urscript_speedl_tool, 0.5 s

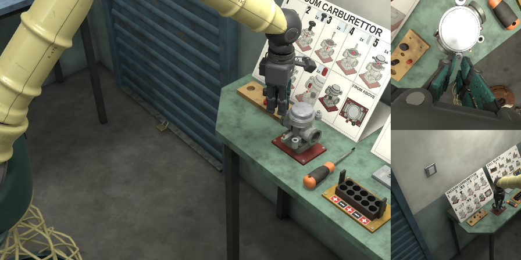R 166 914 1149, -1 100 0, -38 0 -93, 14. Camera 1051, -3 65 76, 100 5 0

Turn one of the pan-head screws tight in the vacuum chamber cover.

speedl(in_tool([0.010, 0.025, -0.001, -0.01, -0.01, -1.41]), a=5)
rq_move(255)
